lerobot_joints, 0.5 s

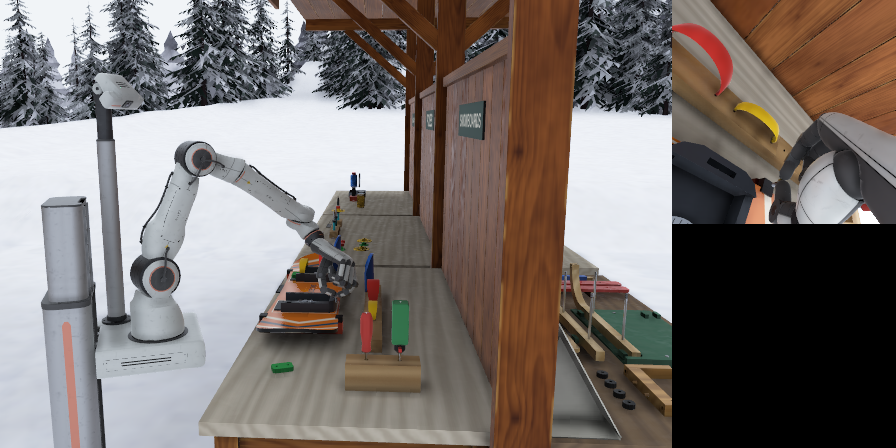R joints -17 16 110 -68 60 59, 618 27 110, -15 -27 -95, 86 -51 1, 0, tips 25 53 155, 26 78 157, 9 63 97, -15 58 86, -31 56 78. Torso joints 451. Base. Camera 46 -1780 677, 30 94 -17, 95 -30 0
{"j1.pos": -17.3, "j2.pos": 16.0, "j3.pos": 109.5, "j4.pos": -68.4, "j5.pos": 60.2, "j6.pos": 58.7, "grip.pos": 0, "thumb_x.pos": 24.5, "thumb_y.pos": 53.2, "thumb_z.pos": 155.0, "index_x.pos": 26.3, "index_y.pos": 77.8, "index_z.pos": 157.0, "middle_x.pos": 9.1, "middle_y.pos": 62.6, "middle_z.pos": 97.0, "ring_x.pos": -14.5, "ring_y.pos": 57.9, "ring_z.pos": 86.4, "little_x.pos": -30.6, "little_y.pos": 56.3, "little_z.pos": 78.4, "t1.pos": 451.4, "forward.pos": 0.0, "left.pos": 0.0, "turn_left.pos": 0.0}

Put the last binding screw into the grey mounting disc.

{"j1.pos": -29.8, "j2.pos": 14.3, "j3.pos": 112.1, "j4.pos": -67.3, "j5.pos": 74.9, "j6.pos": 66.4, "grip.pos": 0, "thumb_x.pos": 25.0, "thumb_y.pos": 56.0, "thumb_z.pos": 153.8, "index_x.pos": 27.1, "index_y.pos": 75.1, "index_z.pos": 155.3, "middle_x.pos": 9.0, "middle_y.pos": 62.6, "middle_z.pos": 96.9, "ring_x.pos": -14.8, "ring_y.pos": 58.2, "ring_z.pos": 85.9, "little_x.pos": -30.1, "little_y.pos": 56.3, "little_z.pos": 78.4, "t1.pos": 451.3, "forward.pos": -0.1, "left.pos": 0.1, "turn_left.pos": 0.0}
